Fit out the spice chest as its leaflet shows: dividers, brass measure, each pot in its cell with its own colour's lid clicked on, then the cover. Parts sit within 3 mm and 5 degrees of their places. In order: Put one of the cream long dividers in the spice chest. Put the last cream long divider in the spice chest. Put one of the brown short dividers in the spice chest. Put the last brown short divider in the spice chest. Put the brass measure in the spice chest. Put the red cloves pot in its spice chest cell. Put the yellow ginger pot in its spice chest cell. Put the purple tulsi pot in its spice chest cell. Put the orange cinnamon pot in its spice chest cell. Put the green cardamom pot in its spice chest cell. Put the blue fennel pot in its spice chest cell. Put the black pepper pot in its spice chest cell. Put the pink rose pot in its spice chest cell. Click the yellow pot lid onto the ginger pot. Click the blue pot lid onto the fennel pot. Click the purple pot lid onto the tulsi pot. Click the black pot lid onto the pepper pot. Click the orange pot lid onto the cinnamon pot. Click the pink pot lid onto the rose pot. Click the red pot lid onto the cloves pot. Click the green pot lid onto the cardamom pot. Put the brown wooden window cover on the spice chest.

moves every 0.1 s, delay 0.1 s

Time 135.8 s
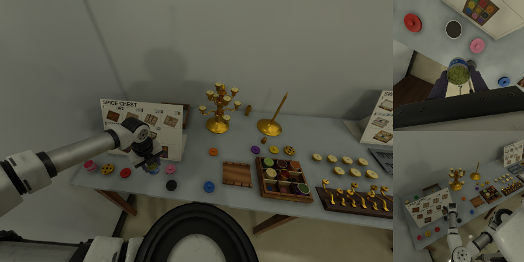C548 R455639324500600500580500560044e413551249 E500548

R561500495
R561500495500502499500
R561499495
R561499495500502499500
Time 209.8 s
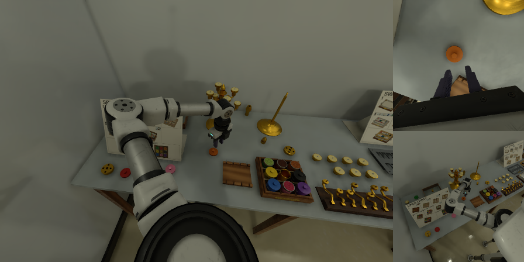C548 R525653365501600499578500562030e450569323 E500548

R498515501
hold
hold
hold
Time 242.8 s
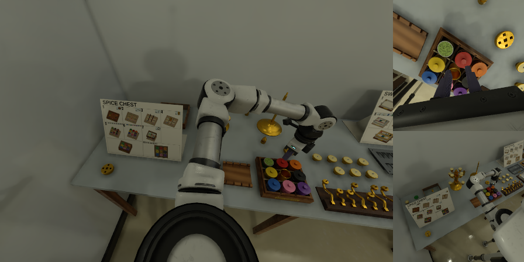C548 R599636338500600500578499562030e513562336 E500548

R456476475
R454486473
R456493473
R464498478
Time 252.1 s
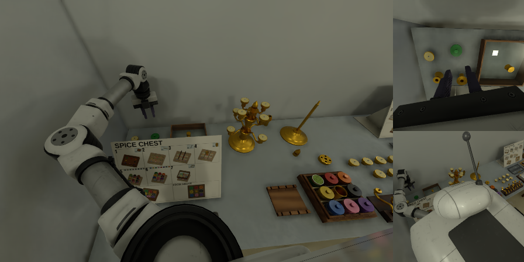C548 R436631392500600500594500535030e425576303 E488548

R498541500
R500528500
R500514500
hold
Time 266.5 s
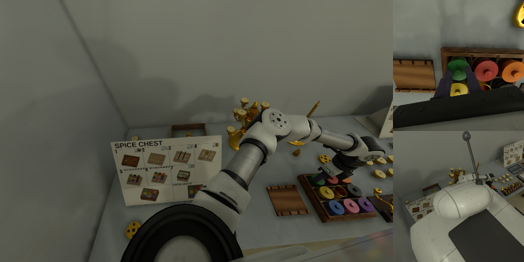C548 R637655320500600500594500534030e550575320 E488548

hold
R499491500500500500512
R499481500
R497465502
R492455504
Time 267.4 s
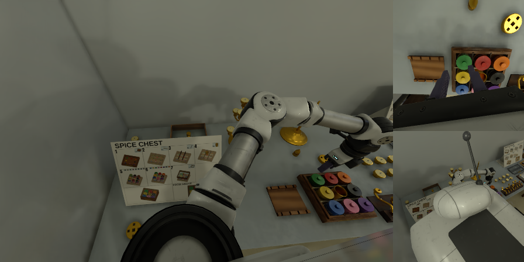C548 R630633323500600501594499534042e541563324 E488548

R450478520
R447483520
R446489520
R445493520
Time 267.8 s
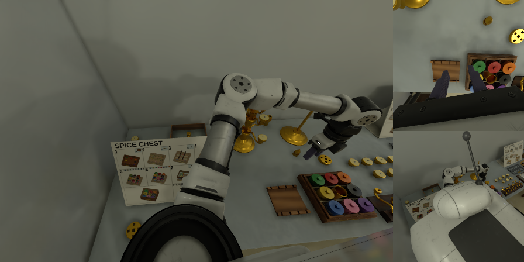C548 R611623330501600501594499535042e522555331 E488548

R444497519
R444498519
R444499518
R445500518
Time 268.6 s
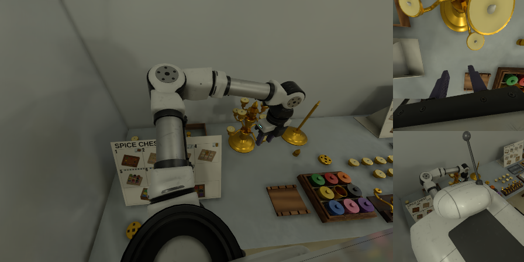C548 R566621345501600500594499535042e478550332 E488548

R445500520
R445500520
R446500521
R446500522
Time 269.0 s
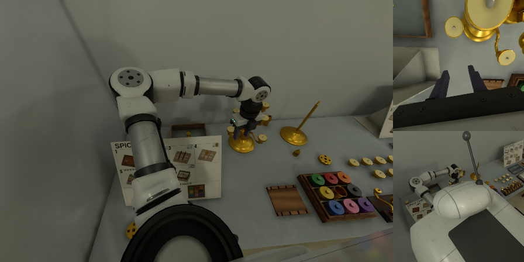C548 R544621353500600500594500535042e459550325 E488548

R446501524
R447501525
R448503526
R449505527
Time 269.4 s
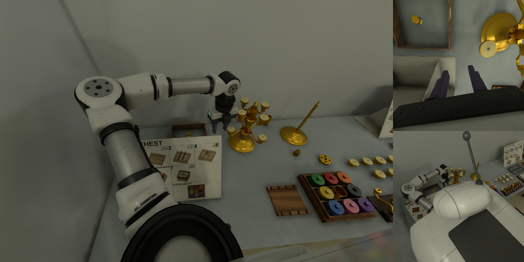C548 R522621362500600500594500535042e445552317 E488548

R450509529
R452513531
R456519532
R460526531
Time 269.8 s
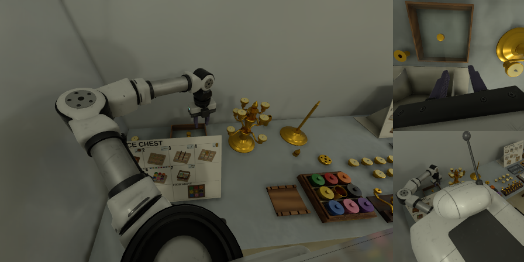C548 R502624374500600500594500535042e437556312 E488548

R469535526
R478541518
R489537510
R496528504
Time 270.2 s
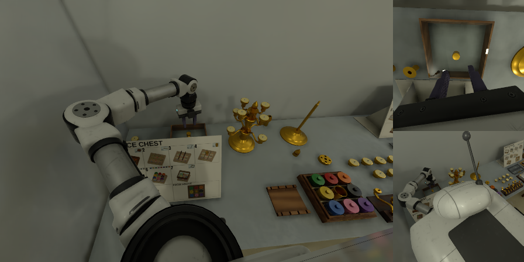C548 R489637384500600500594500535042e436564313 E488548

R500515501
R500505500500501500500
R500500500
hold
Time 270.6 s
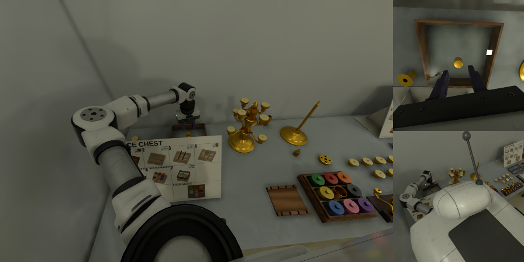C548 R487645385500600500594500535042e436568314 E488548

hold
R500506501
R500514502
R500523502
R500527501
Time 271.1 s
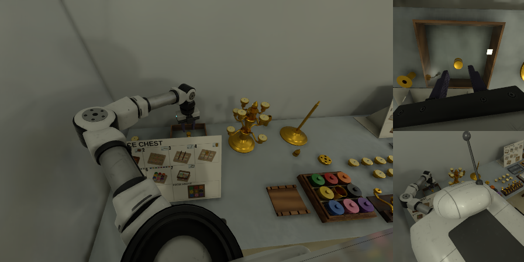C548 R487647385500600500594500534042e436570315 E488548

R500525500
R500520500
R500510500
R500504500
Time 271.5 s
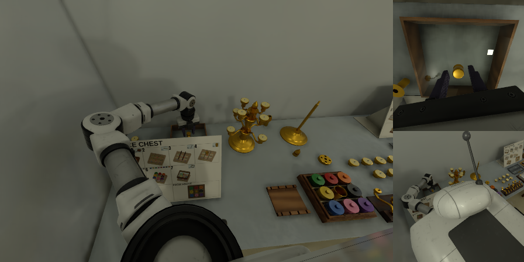C548 R487657386500600500594500534042e437575316 E488548

hold
hold
R500500500500500500460
R500500500500500500460
R500500500500500500460
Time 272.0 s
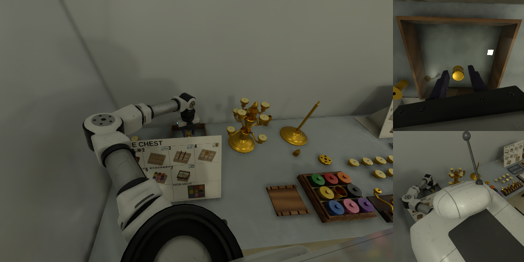C548 R487658386500600500594500534042e437576316 E488548

R500500500500500500468
hold
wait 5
R500491500
R500480500
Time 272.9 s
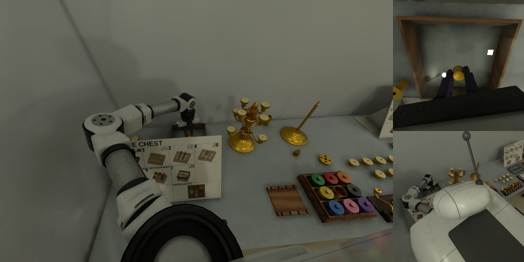C548 R487658386500600500594500534023e437576316 E488548

R499462501
R500449501
R500441501
R501440500
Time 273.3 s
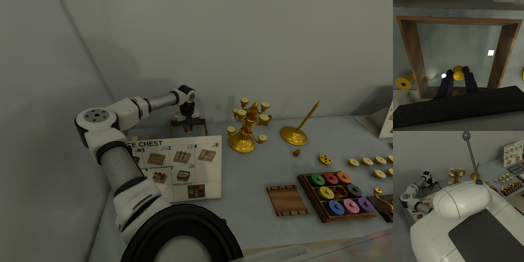C548 R487645386500600500594500534023e436569314 E488548

R502440499
R504440497500499500500
R508441493
R513442490
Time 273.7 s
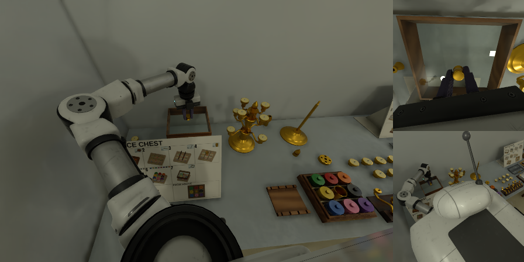C548 R488621385500600500594500534023e436557312 E488548

R519445486
R524448482e507479496
R529454478e507486499
R534458475e509486501
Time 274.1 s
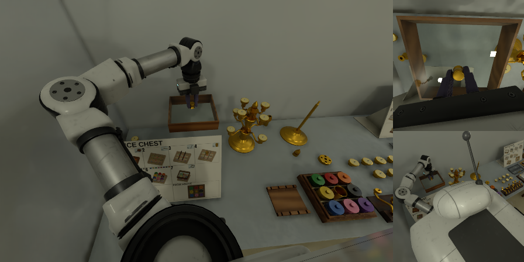C548 R495599379500600500594500535023e439546310 E488548

R538464473
R542469471e514488505
R545475470e515497510
R547478470
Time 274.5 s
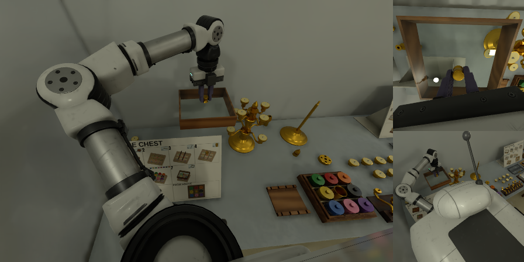C548 R510585369500600500594500535023e443541311 E488548

R549483470
R550486470e525495514
R551490471e528503519
R552493472
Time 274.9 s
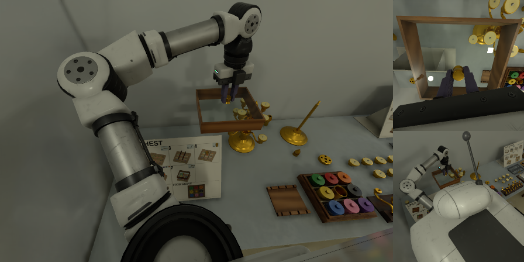C548 R530578357500600500594500535023e452538316 E488548

R553496472
R553497472e538499516
R553498473e541506519
R554500474
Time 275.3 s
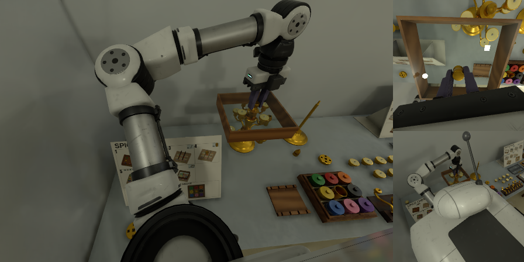C548 R551576345500600500594500535023e466537322 E488548

R554502475
R554503475
R554503476
R555505476e552511508
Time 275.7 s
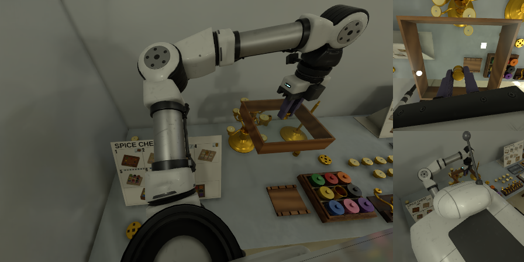C548 R572577335500600499594500534023e484538328 E488548

R555507477e554515506
R555509478
R554510479
R554511479
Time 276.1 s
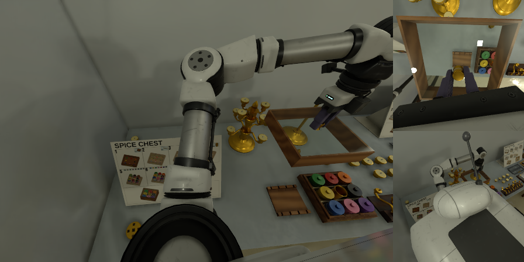C548 R594580326500600499594500534023e506541329 E488548

R554514481
R554517482
R553521483
R551524484
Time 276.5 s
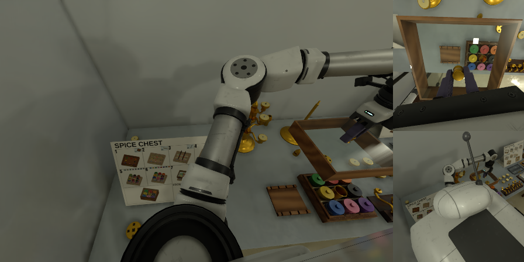C548 R616585318500600499594500535023e528544325 E488548

R549528485
R547532486501501499500
R543537488
R538542490
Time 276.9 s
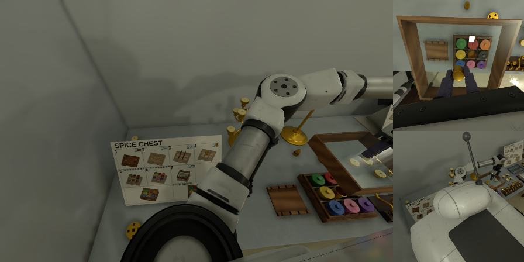C548 R636596312501600499594500534023e547551317 E488548

R532547493
R526551494
R518553496
R511551498
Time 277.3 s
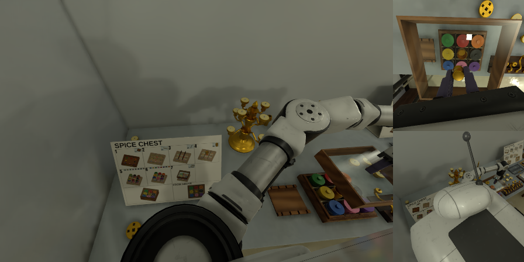C548 R650615308501600499594500534023e560562309 E488548

R505541500
R502528501
R500513501
R499504500
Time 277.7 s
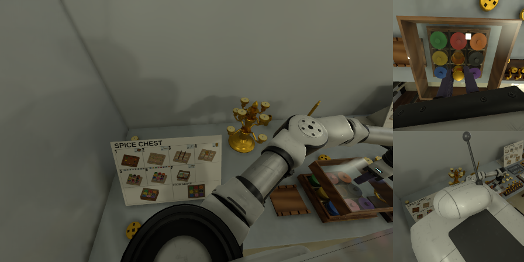C548 R653632308501600499594499534023e563571308 E488548

hold
hold
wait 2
R500506498
R500514497499500500500
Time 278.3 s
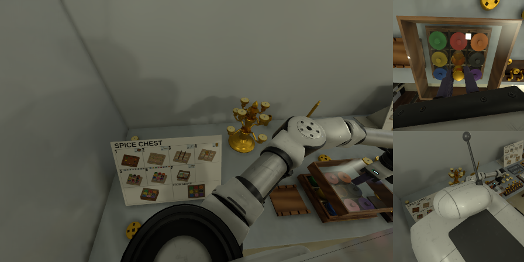C548 R653634308501600499594499534023e563572308 E488548

R500522497
R500524499
R499522499
R499517499
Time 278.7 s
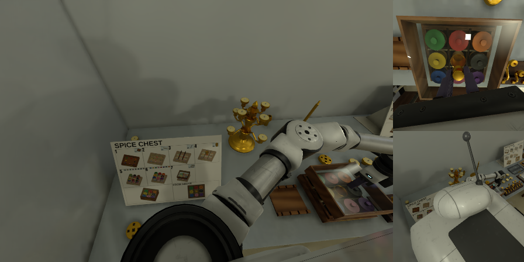C548 R654641307501600498594500534023e563576308 E488548

R499511499
R500508500
R501506500
R500506500
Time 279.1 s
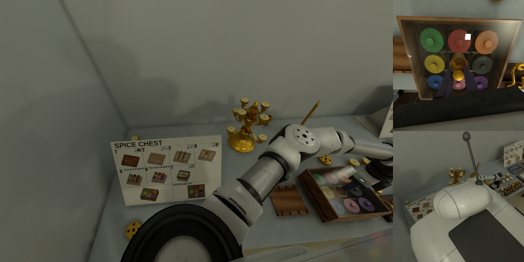C548 R653647307501600498594499534023e563579307 E488548

hold
R499501500
hold
hold
R500500500500501500519
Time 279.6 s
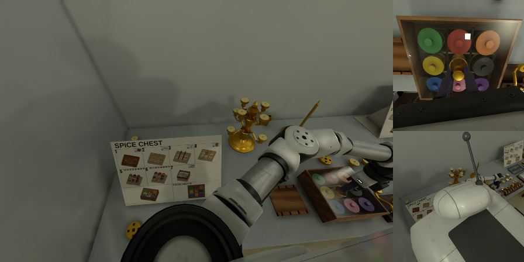C548 R653649307501600498594499534023e563580307 E488548

hold
hold
hold
hold
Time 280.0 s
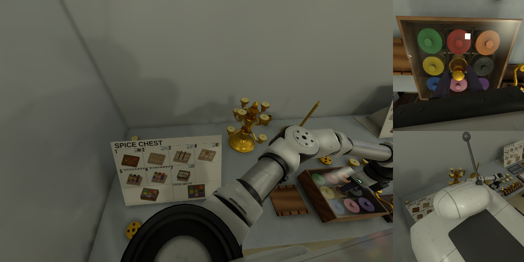C548 R654649307501600498594499534041e563580307 E488548

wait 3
R500493500
R500484500
R500470500
R498461499500499500500
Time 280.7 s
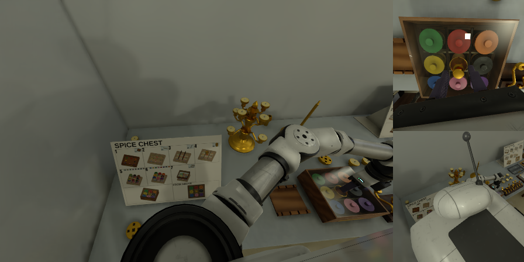C548 R653646307501600498594499533042e563578308 E488548

R493453498
R487453496
R478460492
R471472489
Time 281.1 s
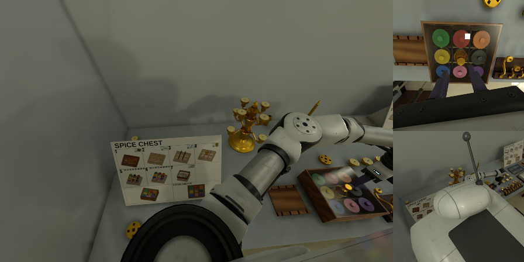C548 R651629306502600498594499534042e560569310 E488548

R472486490
R479495492
R489500496
R496500498
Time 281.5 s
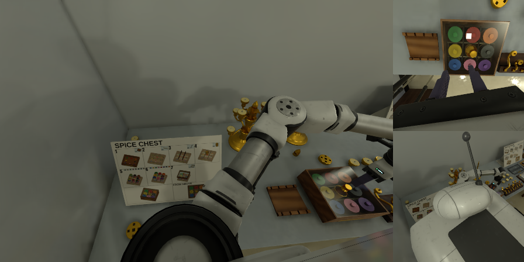C548 R640622302502600499594499534042e551563317 E488548

hold
hold
hold
hold
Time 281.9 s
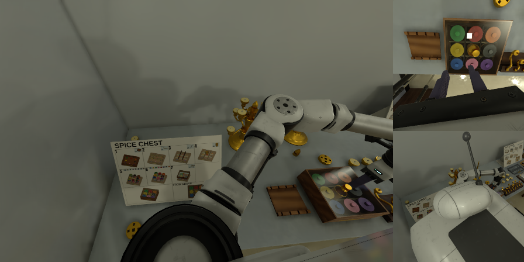C548 R639622302501600498594499534042e550563318 E488548

hold
hold
hold
hold
